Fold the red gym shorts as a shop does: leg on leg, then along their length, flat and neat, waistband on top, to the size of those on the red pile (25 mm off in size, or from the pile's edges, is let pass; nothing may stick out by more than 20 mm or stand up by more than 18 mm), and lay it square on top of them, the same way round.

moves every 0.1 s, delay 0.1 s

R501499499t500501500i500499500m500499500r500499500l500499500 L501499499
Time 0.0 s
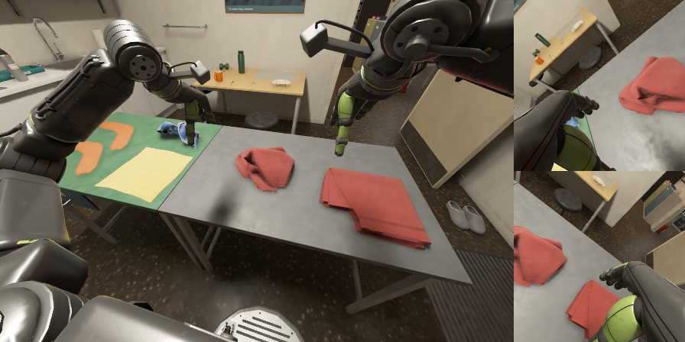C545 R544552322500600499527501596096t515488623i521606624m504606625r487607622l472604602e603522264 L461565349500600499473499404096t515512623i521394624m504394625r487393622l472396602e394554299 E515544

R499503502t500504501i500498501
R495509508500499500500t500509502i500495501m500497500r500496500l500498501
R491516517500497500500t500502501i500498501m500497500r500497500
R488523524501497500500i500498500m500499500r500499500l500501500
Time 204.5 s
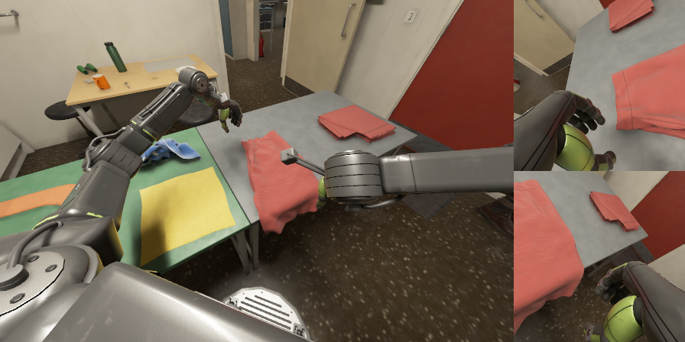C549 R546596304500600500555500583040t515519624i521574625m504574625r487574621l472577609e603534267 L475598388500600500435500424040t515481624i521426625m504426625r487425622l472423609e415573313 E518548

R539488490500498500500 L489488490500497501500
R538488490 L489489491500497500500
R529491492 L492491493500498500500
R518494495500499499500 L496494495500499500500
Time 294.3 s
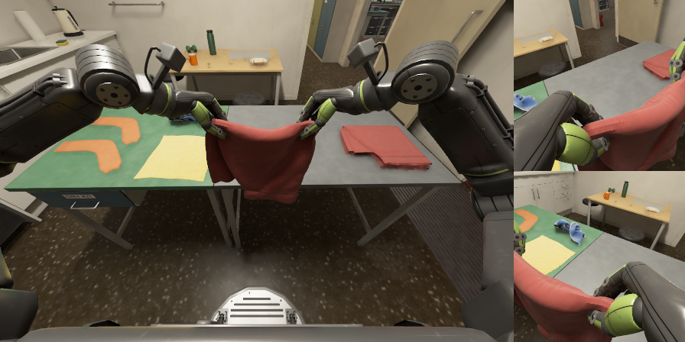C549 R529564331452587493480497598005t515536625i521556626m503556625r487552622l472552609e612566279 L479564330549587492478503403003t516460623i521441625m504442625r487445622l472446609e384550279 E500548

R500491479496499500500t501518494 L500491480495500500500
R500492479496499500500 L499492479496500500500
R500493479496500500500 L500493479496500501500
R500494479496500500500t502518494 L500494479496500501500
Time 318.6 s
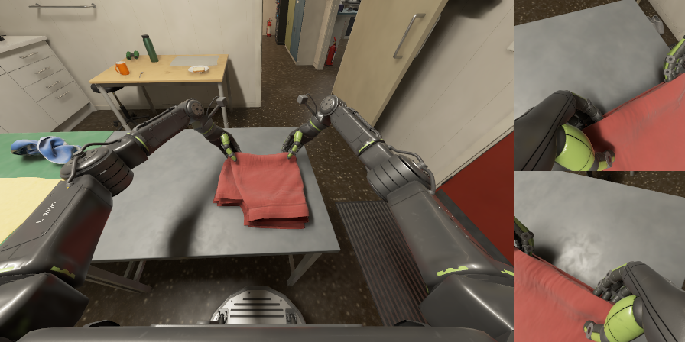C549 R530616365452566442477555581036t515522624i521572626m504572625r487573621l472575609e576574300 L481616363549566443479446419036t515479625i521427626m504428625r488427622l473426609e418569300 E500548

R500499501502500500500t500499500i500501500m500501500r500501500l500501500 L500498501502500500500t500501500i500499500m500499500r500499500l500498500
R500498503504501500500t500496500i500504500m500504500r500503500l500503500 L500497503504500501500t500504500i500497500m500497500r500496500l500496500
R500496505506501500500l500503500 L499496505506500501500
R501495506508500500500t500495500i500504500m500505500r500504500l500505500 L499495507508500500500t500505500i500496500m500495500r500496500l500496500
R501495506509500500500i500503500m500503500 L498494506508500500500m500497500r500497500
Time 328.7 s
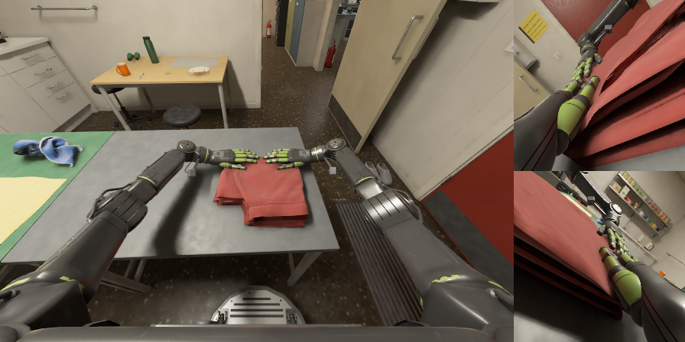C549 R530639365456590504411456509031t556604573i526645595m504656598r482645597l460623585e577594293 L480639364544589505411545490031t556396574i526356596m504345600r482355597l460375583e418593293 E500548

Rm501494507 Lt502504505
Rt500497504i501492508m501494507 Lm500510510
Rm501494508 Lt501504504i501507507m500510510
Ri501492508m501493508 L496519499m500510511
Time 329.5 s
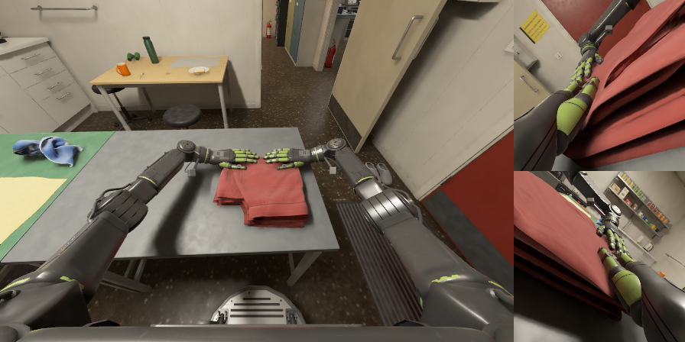C549 R530639365456590504411455509031t556603575i527644597m504655601r482645597l460623585e577594293 L480639364545589505411545490031t555397574i527356597m505346601r482355597l460375583e418593293 E500548

Rt500497504m501492508
Lt501503504
hold
hold
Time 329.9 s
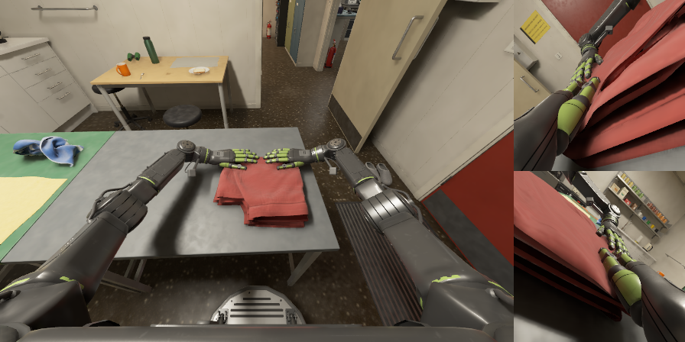C549 R530639365455589504411455509030t555604575i527643597m504654601r482645597l460623585e577594293 L480639364545589505411545490030t555396575i527357597m504346601r482355597l460375583e418593293 E500548

Rm500492508 Lt502503504m500511511
R503516499t500498503 L496518499
R503513499m500492509 L496515499
R502509499 L496511499t501503503
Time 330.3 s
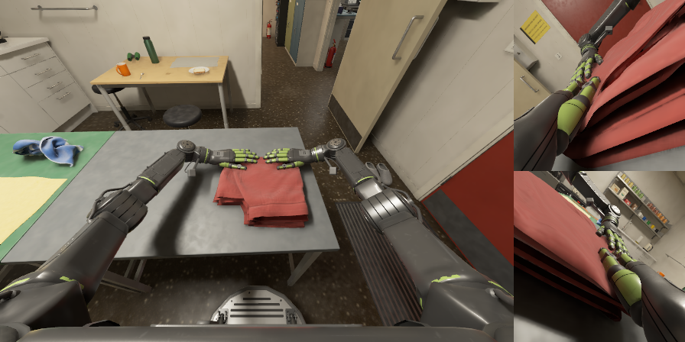C549 R530639365455589504411455509030t556603575i527643597m505654601r482645597l460623585e577594293 L480638364545589505411545490030t556396575i527357597m504346602r482355597l460375583e418593293 E500548

R502504499t499498503 L497506499i500506506m500511511
R502499499t498499502 L497500499
R501494499t497500501 L498495499t501501502
R501490498t496501500 L498492498t501500500i499504504m500509508
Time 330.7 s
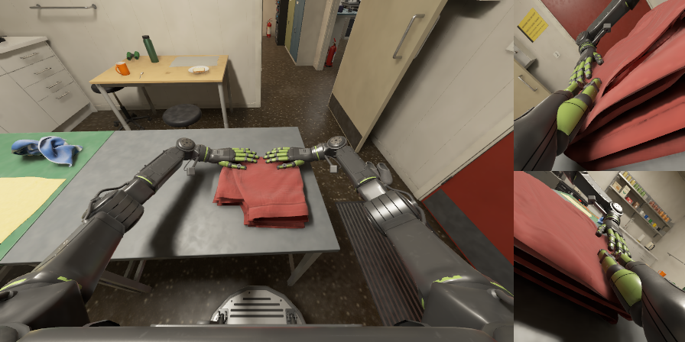C549 R530637364457590504410457509029t555602577i527641600m505651604r482645597l460623585e579594291 L480636363543590505410543490030t556398577i527359599m505349605r482355597l460375583e416593291 E500548

R501487498t496502500i500497503m500496504 L499488498i499502502
R501485498t500502498i500499501m500498501 L499486498t499498498i499500500m500504503
R500484499t502502498i500502498m500501499 L500484499t499498498i500497497m500501500
R500485499t504500498i499505495m500505494 L501485499i500495496m500496497
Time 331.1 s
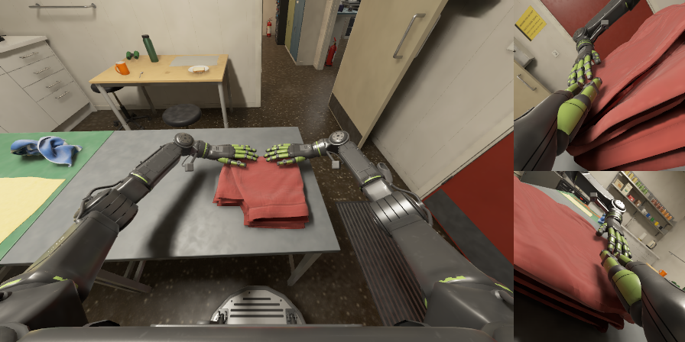C549 R531632363459591504409459509023t552604576i527637603m505647609r482645597l460623585e581594289 L480632362541591505409541490024t557397576i526361602m505356611r482355597l460375583e414591290 E500548

R499488499i499506494m500506494 L501489499t499499499i501496496m500492493
R499493499 L500494499m500492493
R500496499t499501500m500502498 L500496499t501500499i500498498
Rt500500499 Lt501500500i500498497
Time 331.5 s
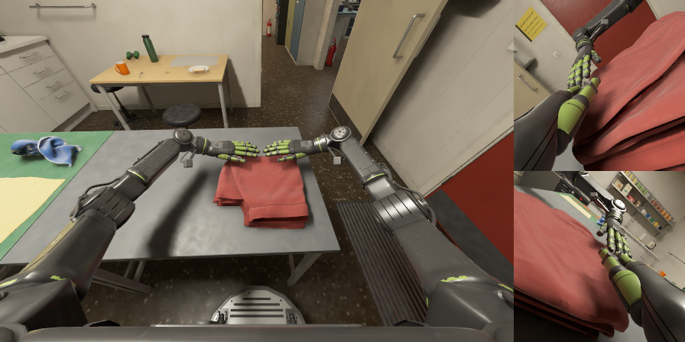C549 R530628363460591504409459509029t555604575i527643597m505653603r482645597l460623585e583593289 L480628363540591505409541490028t556396575i527359600m505347603r482355597l460375583e413589291 E500548

Lt500500499
Rt499500500 Lt499500500m500500499
Rt499500500 L499499499t499500500
R504497498t499501500 L496498498500500501500
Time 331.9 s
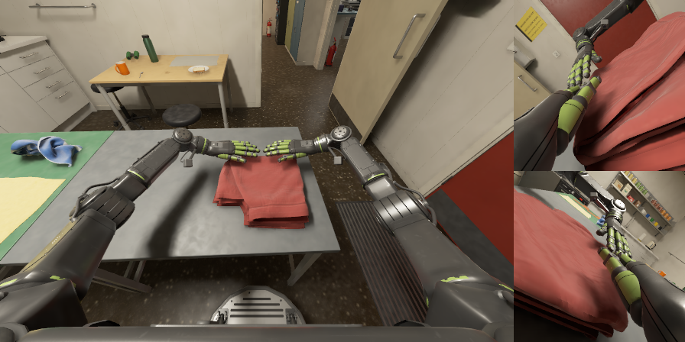C549 R530628363459591504409459509030t556604574i527643597m505653602r482645597l460623585e583592289 L480628363540591505409541490029t557397574i526359600m505347602r482355597l460375583e412589291 E500548

R508495498500500499500 L492496498
R513494497 L488494497500500501500
R516493497500499499500 L485493497500500501500t501500500e491493498
R517493497500499498500t501500500 L483493497500500502500t500499500
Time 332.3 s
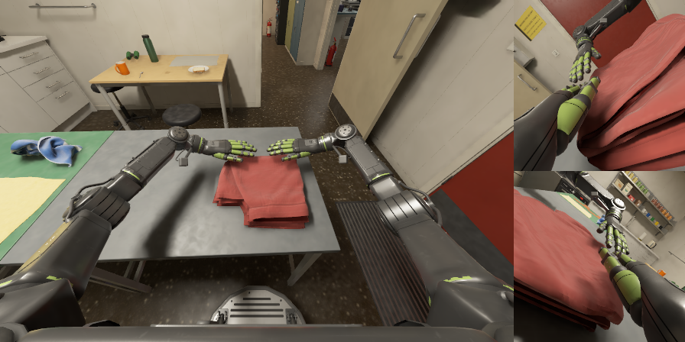C549 R535626362460592504409460509029t556604574i526643597m505653602r482645597l460623585e585592289 L476626362539592505409539490029t556396574i526359600m505347601r482355597l460375583e410589290 E500548

R518493498500500498500 L483494497499500502500
R518495498500500498500 L483497497499500502500
R516498498500500498500 L484500498500500502500
R513506499t498500501 L487507498
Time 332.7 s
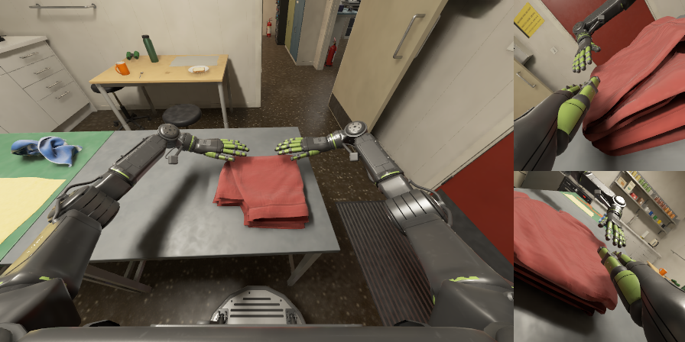C549 R543624362463593504407463508030t557604574i526643597m505653602r482645597l460623585e588590288 L468625361536593504408537489028t555396574i526359600m505347601r482355597l460375583e406586289 E500548

R510511499500500499500 L491511498
R504510499 L495510499
R501506499 L498506499
hold
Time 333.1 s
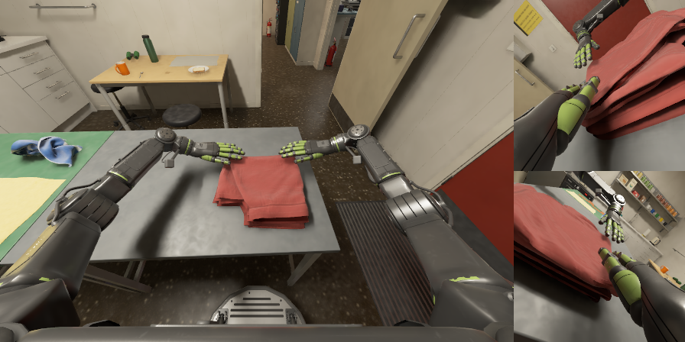C549 R546628362464593503407464508029t555604575i526643597m505653602r482645597l460623585e588590288 L464629361536593504407536489028t555396574i526359600m505347601r482355597l460375583e405587288 E500548

R500500498 L501499499
hold
hold
R500500499 L500500499
R501502499 L499502499
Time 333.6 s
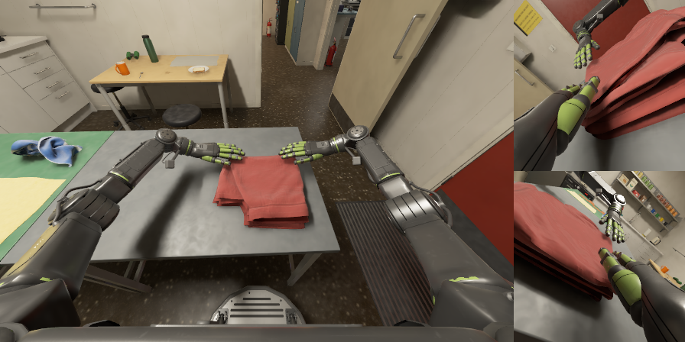C549 R546629362464593503407464508030t555604575i526643597m505653602r482645597l460623585e588590288 L465630361536593504407536489028t555396574i526359600m505347601r482355597l460375583e406588288 E500548

R501504499 L499505499
R500505499 L499506499
R500506499 L499506499
R500506499 L499505498
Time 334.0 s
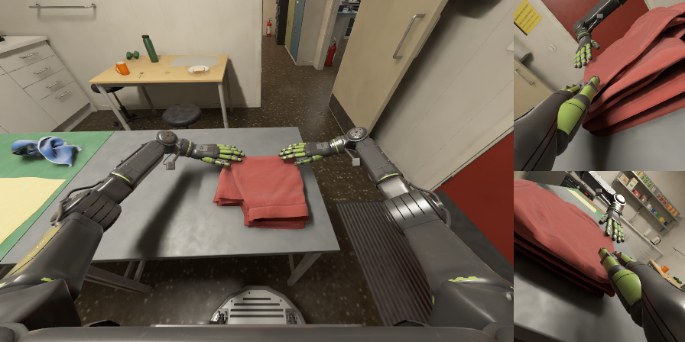C549 R547631362464593503407464508030t555604575i526643597m505653602r482645597l460623585e588590288 L464632361536593504407536489028t555396574i526359600m505347601r482355597l460375583e406588288 E500548

R500505498 L499505498
R501505498 L499506499m500500501
R501506499 L499506499
R501506499 L499505499
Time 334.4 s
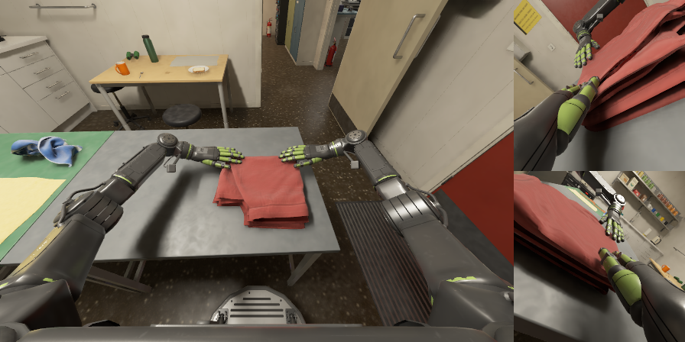C549 R547634362464593503407464508030t555604575i526643597m505653602r482645597l460623585e587591288 L464635361536593504407536489029t555396574i526359600m505346601r482355597l460375583e407590288 E500548

R501506499 L499506499i501497496
R501506499 L499507499i501497496m500501500
R500506499m499498502 L499508498i501498496
R500507499 L499508498i501498496m500502502
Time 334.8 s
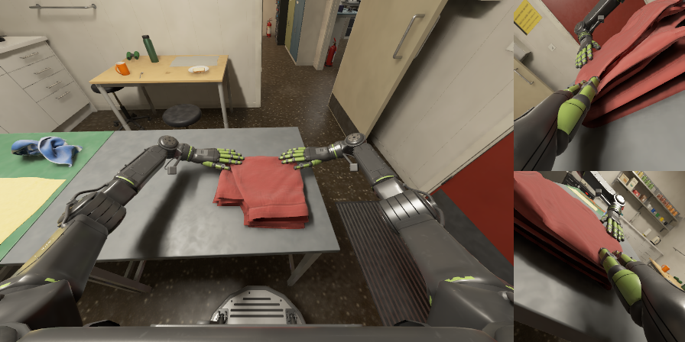C549 R547636362464593504407463508031t555604575i527644596m505655600r482645597l460623585e585591289 L464637362537593505408537489031t555396574i527356596m504345600r482355597l460375583e408590288 E500548

R501508498i500498502m499497504 L498509499i501499497m500503504
R501509498m500496505 L498510499i501500498m500504505
R501509499i500496504m500495506r501498502 L499510498i501501498m500506506
R501509499m500494507 L499511498i501501498m500507508
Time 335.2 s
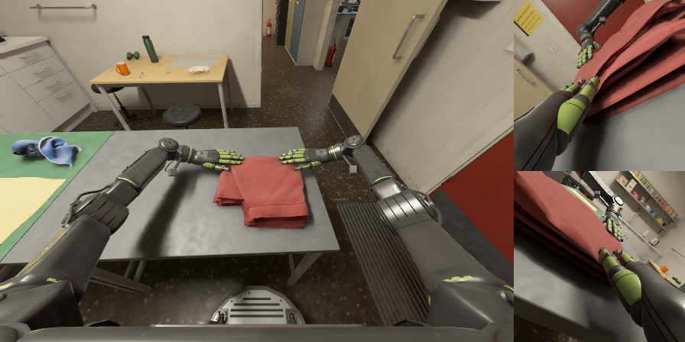C549 R547638362462593504408462508033t555604575i526646593m504657598r482646596l460623585e584592290 L463639362538592505408538489033t555396574i527353592m504343597r482354596l460375583e409591288 E500548

R501510498i501494507m500493508r501498503 L498511498i501501499r500502503
R502511498t501500500m500492509r500498503 L497511498499500504500t500501501i501502501m500509511r501503503
R502512498i500493509m500491510r500497504 L498512498t500501502i501504504m500510512
R502512498i500492510m500490511 L498513498t500502503i501504506m501512514r501504504
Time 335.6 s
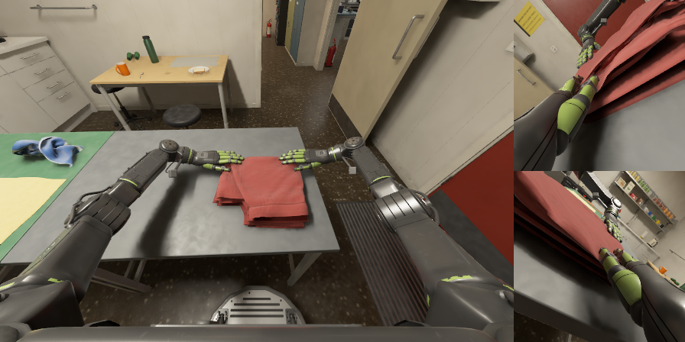C549 R547639363461592505408460508033t555604574i527647592m504657597r482647596l460623585e583591291 L463640362539592505409539489034t555395572i527351587m504342595r481353596l460375583e410592289 E500548

R502513498t501500500i500490511m500489512r501496504 L497514498i501505507m501513514
R502514498i500489512m501488513r501496505 L497515498t500502504i501506509m501514515r502503504
Rt502499500m501488513r501496505 Li501506509m501515516
R503515498t499500500i501488513m501487514 L496516498t500502504i501506509m501515516r502503504
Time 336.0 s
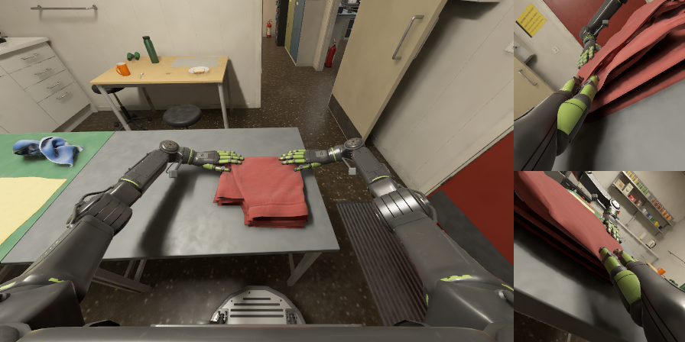C549 R547640363459591505409459508033t556604574i527647592m504657597r482646596l460623585e582591292 L464640363540591505409541489033t556395573i527352589m504343597r482355596l460375583e411592290 E500548

Rt501499501i501487514m501486515r501495505 Lt499502504i501507509m501516517
R503515498 L496517498t501503504i500509511m501517517
R503516498t501499501i501486515m501485516 Lt501503504i500510513m501517518r502503503
Ri501485515m501485516 Lt500502504i500511513m501518518
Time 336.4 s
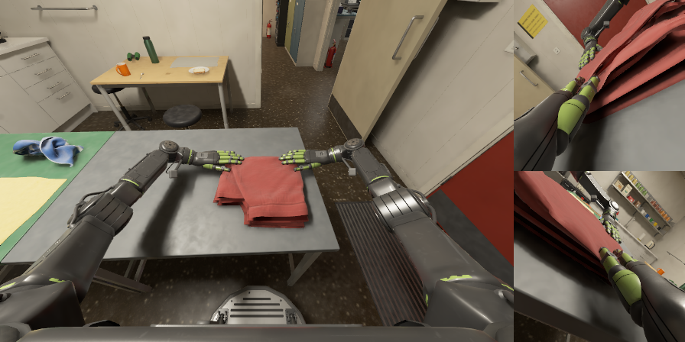C549 R547640363459591505409458508032t556604574i527646593m504656598r482645597l460623585e582591292 L464640363541591505410541489033t556396574i527353591m504344598r482355598l460375583e411592290 E500548

Ri501485516m501484516 L496518498i500512514m501518518
Ri501484516m501483516r501496504 Li500512514m501518517
R504517498 Li500513514m501519517r502501501
Ri501484516m501483516 Lt501503503m501519517
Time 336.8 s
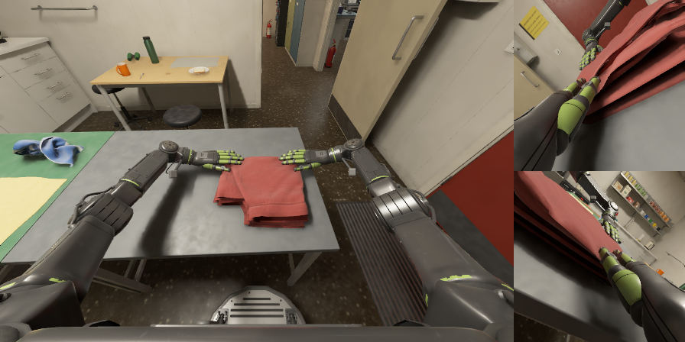C549 R547639364458591505410458508032t556604574i526646594m504655600r482644598l460623585e582591292 L464639363542591506410542489032t556396575i527354593m504345600r482357599l460375583e411593290 E500548

Ri501483516 Lt501502503i500511512m501519517r502500500
Rm502483516 Lt500502502i499513513
Ri501482516m502482516r501498503 Lt500501502m501519517r502499500
Rt500500501 Li499514514r502499500
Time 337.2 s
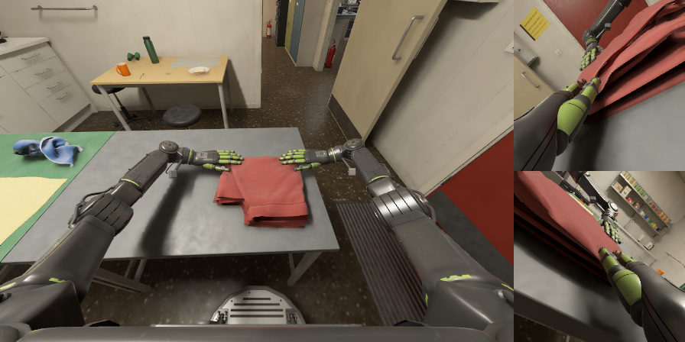C549 R547639364458590505410457508031t556604574i526645595m504655600r482644598l460623585e582591292 L464639363542590506410543489032t556397576i527354595m504346601r483356599l460375583e411593290 E500548

Rm502482516 Lt500501501i499515514r501500500
R505516498i501482516m502482516r501498502 L495517498t500501501
R505512498t501500500m502482516 L496513498i499516515
R504506498t499500500m502482516r501499501 L496507498m502519517r500501500
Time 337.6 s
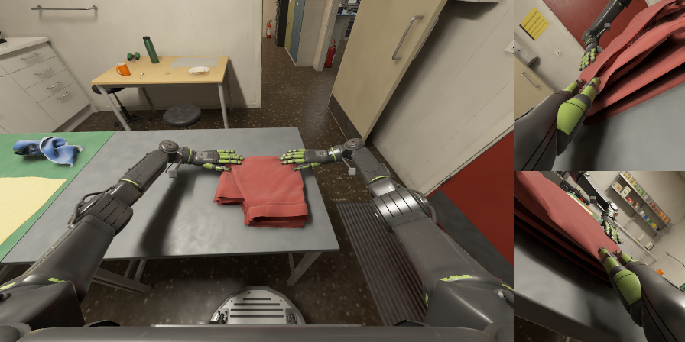C549 R547639363458591505410458508030t556603575i527644596m504654601r483644599l460623585e582591292 L464639363542591506410542489031t555397576i527355595m504347602r484357600l460375583e411592290 E500548

R504498498t500500499 L497499498
R503492498m501484514r500500499 L497492498t500499499i499514513r499496494
R503487498t499501500m501488511r499502498 L497487499t500498498m502515512r499495492
R502483498t498501500i500492506m500492507 L498483498i500507506m502510508r499495494
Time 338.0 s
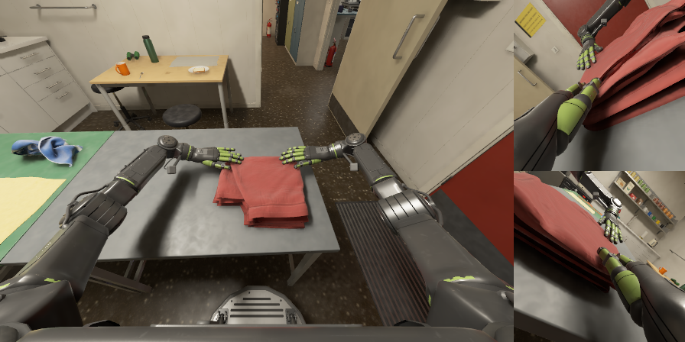C549 R547634362461592504408461508022t557603574i528635605m505645610r483643600l460623585e585591289 L464634362538592505408539489023t556397576i526364605m505355611r484358602l460375583e408591288 E500548

R500479499t498501500m500497503 L500480498i500503502r499501500
R500479499t500500499i500503498m500502499 L501480499i500499499
R499484498t501500500i499511491m499508493 L501484499t501500500i500493494m499493495
R499491499i499513488m499511489 L501491498t500501500i501490491m499488490r499495494
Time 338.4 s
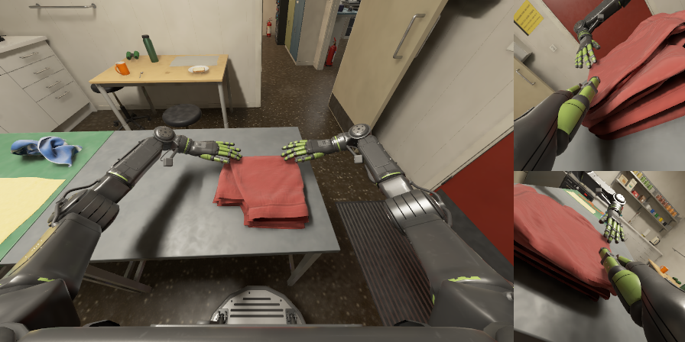C549 R547626362464593503407464508017t555604574i528631608m505642614r482645598l460623585e588590288 L464627361536593504407536489015t556396574i526368608m506363617r483361604l460375583e405588288 E500548

R500496499i499509492m499510490 Lt501501500i501491492m499488489
Ri500505495 Lt496498500i501494494m499492492
Rm500502497 Lt493497501m499494494r500496495
Lt498499501
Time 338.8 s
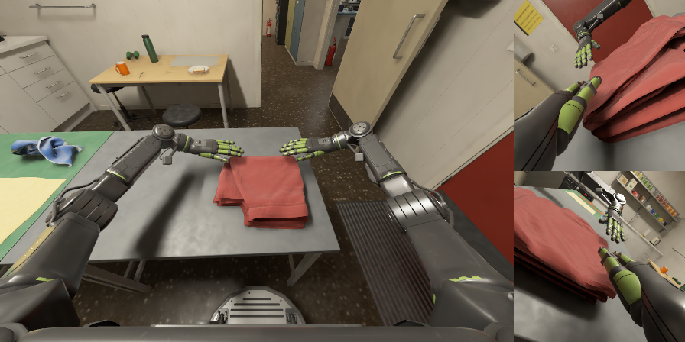C549 R547625362464593503407464508029t556604574i527643598m504653603r482645598l460623585e589589288 L464626361535593504407536489028t556396574i527358598m505349605r482358601l460375583e405587288 E500548

R500498496 L502498496t501500500i500499499
R500497491500501500500 L505497491
R500497485500502500500m500501500 L508496484500499500500t499499499m500500499e488502490
R500496478500502500500 L512495476500498500500t500500499e482502485
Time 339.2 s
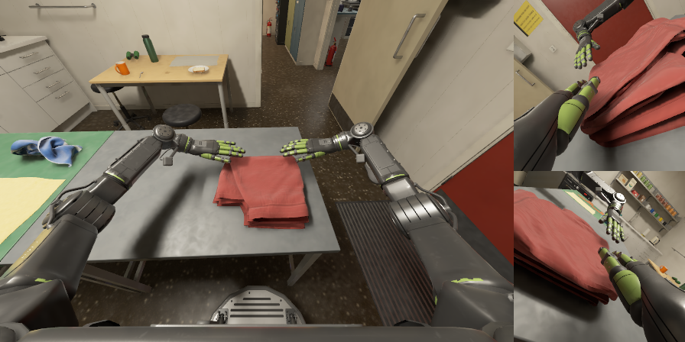C549 R547625360464593504407464509029t556604574i527643597m504653602r482645598l460623585e590591286 L465625359535593504407536489030t555396574i527356597m504346602r483358601l460375583e404587286 E500548

R500495474500502500500 L515494472500497500500t501501500
R500495473500503501500e522508476 L516495471500497500500t501501500
R499495473500503501500 L516495471500498499500
R499496473500502500500m500500499 L516496471500498499500m500500501
